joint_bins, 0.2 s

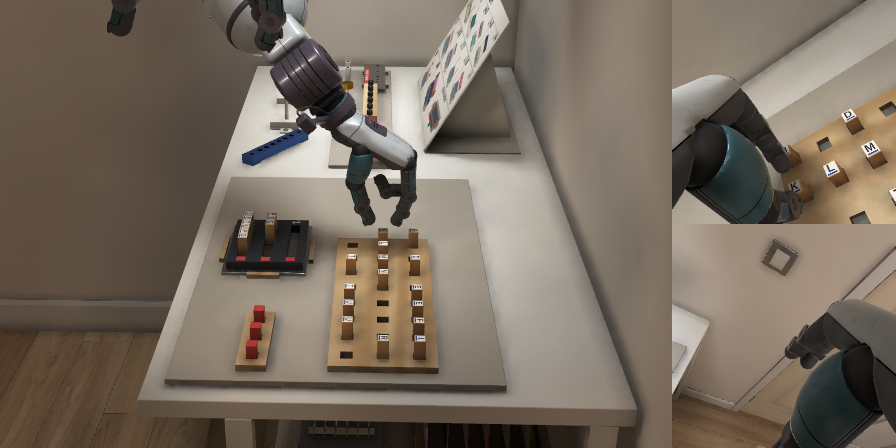R joints 99 50 -64 114 -114 94 -123, 669 -183 522, 0 0 -100, 100 0 0, 119, tips 21 -14 152, 30 130 154, 6 130 155. L joints 100 51 -122 92 42 -43 84, 763 350 77, 0 1 -100, -98 -20 0, 10, tips 21 -36 153, 23 -79 155, 9 -54 92. Torso joints 552. Camera 984 -1036 768, -19 87 -45, 98 21 -1

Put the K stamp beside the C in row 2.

128 128 128 128 128 128 128 255 128 128 128 128 128 128 128 128 128 123 127 130 125 123 129 131 21 128 128 128 128 128 128 128 128 128 128
